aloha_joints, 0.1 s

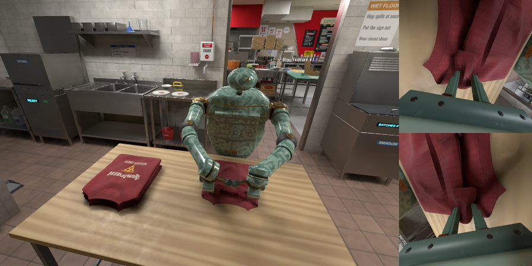R joints 98 5 -99 41 -117 133 -102, 551 -97 853, -52 1 -86, 86 0 -52, 29. L joints 93 5 -84 42 155 -144 7, 548 93 852, -52 1 -86, -86 0 52, 28. Torso joints 231. Base. Camera 1235 -29 1467, -88 -17 -43, -19 98 2
[1.620, 0.088, -1.471, 0.736, 2.712, -2.512, 0.116, 0.26, 1.710, 0.095, -1.719, 0.723, -2.043, 2.330, -1.786, 0.26, 0.231, 0.000, 0.000, 0.000]

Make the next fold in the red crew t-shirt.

[1.621, 0.105, -1.460, 0.774, 2.678, -2.486, 0.115, 0.26, 1.714, 0.106, -1.703, 0.751, -2.048, 2.306, -1.754, 0.26, 0.231, 0.000, 0.000, 0.000]
